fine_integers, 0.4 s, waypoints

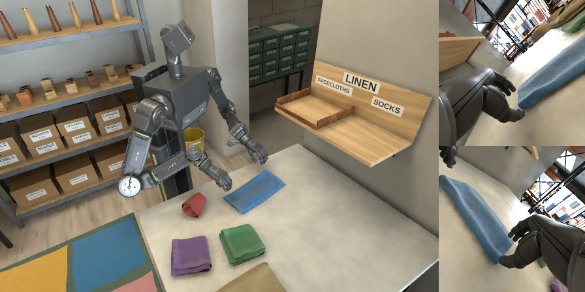R 356 -151 73, 26 0 -96, 96 0 26, 39, tips 12 14 105, 18 65 106, 3 66 106, -10 66 102, -23 68 91. L 421 76 65, 42 -13 -90, -85 28 -44, 37, tips 12 -15 105, 18 -64 105, 3 -64 105, -11 -65 102, -24 -67 92. Base. Camera 827 -860 907, -45 67 -58, 86 51 -8
35568,-15080,7299,20764,20783,2758,3910,1211,1375,10474,1780,6530,10565,342,6560,10564,-1038,6599,10236,-2344,6755,9148,42093,7625,6478,-16571,22890,-5236,3727,1232,-1451,10455,1780,-6429,10546,335,-6447,10530,-1099,-6501,10211,-2352,-6667,9207,0,0,0

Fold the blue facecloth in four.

35670,-15172,7456,20766,20825,2724,3911,1228,1362,10476,1777,6557,10566,345,6576,10560,-1035,6626,10239,-2336,6767,9121,42082,7646,6570,-16574,22885,-5227,3756,1251,-1500,10456,1777,-6445,10546,337,-6458,10528,-1097,-6520,10213,-2350,-6685,9205,-2,1,0
